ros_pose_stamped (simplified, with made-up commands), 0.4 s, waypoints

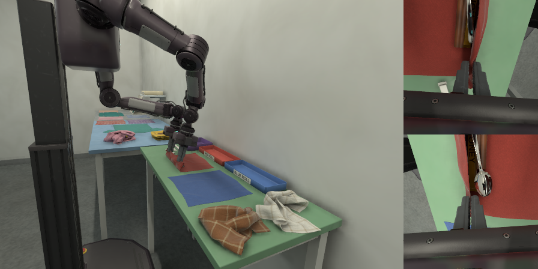R 382 -62 47, -24 0 -97, 97 0 -24, 2. L 386 102 48, -24 0 -97, -97 0 24, 6. Base. Camera 60 -936 365, 43 88 -21, 90 -43 3
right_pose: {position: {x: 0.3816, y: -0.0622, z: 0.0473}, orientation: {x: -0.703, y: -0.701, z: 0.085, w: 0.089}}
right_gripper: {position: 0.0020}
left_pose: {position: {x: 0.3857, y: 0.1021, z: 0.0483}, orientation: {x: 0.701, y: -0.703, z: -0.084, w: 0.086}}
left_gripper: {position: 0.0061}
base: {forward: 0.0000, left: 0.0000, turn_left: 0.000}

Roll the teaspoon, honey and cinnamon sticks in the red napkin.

right_pose: {position: {x: 0.4061, y: -0.0628, z: 0.0419}, orientation: {x: -0.699, y: -0.696, z: 0.117, w: 0.118}}
right_gripper: {position: 0.0051}
left_pose: {position: {x: 0.4091, y: 0.1025, z: 0.0438}, orientation: {x: 0.697, y: -0.698, z: -0.119, w: 0.116}}
left_gripper: {position: 0.0051}
base: {forward: 0.0000, left: -0.0002, turn_left: 0.000}
